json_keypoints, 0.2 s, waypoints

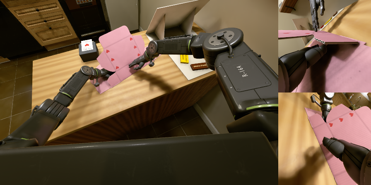R 593 -54 890, -6 -14 -99, 40 91 -15, 39, tips 44 74 63, 23 121 81, 5 130 85, -10 119 85, -32 104 71. L 605 158 805, 15 -20 -97, -55 80 -25, 42, tips 44 -74 62, 24 -124 77, 3 -132 81, -14 -126 77, -33 -104 71. Base. Head -4 61. Camera 118 -4 1463, 48 -3 -88, -6 -100 0
{"right": {"points": [600.6, -38.2, 1009.2, 581.4, -81.1, 894.9, 604.6, -27.7, 886.1], "thumb": [44.2, 73.9, 62.9], "index": [22.9, 120.7, 81.1], "middle": [4.8, 130.1, 84.5], "ring": [-9.9, 119.1, 84.6], "little": [-32.4, 104.2, 70.8]}, "left": {"points": [587.7, 182.1, 921.6, 588.2, 182.4, 797.7, 622.2, 133.0, 813.2], "thumb": [43.9, -73.6, 62.3], "index": [24.0, -124.0, 76.9], "middle": [3.1, -132.4, 81.4], "ring": [-13.8, -125.8, 76.9], "little": [-32.7, -104.3, 70.7]}, "base": [0.0, 0.0, 0.000], "head": [-0.064, 1.073]}

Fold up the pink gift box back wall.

{"right": {"points": [601.4, -37.6, 1007.9, 581.2, -82.3, 894.1, 605.7, -26.3, 884.5], "thumb": [44.2, 72.9, 62.9], "middle": [0.8, 135.1, 77.5], "ring": [-12.9, 121.1, 82.5], "little": [-32.5, 105.2, 69.2]}, "left": {"points": [589.2, 180.2, 918.4, 588.0, 182.5, 794.6, 621.2, 133.1, 808.5], "thumb": [44.6, -73.7, 63.2], "index": [21.0, -127.0, 72.9], "middle": [1.1, -128.4, 86.4], "ring": [-14.8, -124.8, 77.9], "little": [-32.9, -104.9, 69.4]}, "base": [-0.4, 0.4, 0.000], "head": [-0.062, 1.071]}
